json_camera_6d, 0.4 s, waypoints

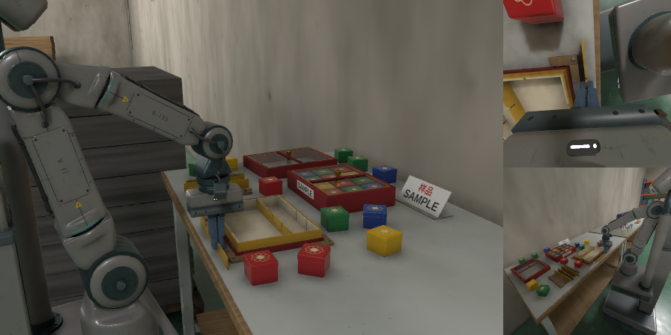R -73 160 1010, 4 96 27, -95 12 -29, 2. Base. Camera 453, -3 -96 -27
{"arm": {"position": [-0.073, 0.160, 1.010], "rotation": [0.315, 0.248, -0.916, -0.949, 0.120, -0.293], "gripper": 0.002}, "base": [0.000, 0.000, 0.000]}

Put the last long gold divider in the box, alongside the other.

{"arm": {"position": [-0.067, 0.131, 1.009], "rotation": [0.314, 0.248, -0.916, -0.949, 0.120, -0.293], "gripper": 0.000}, "base": [0.000, 0.000, 0.000]}
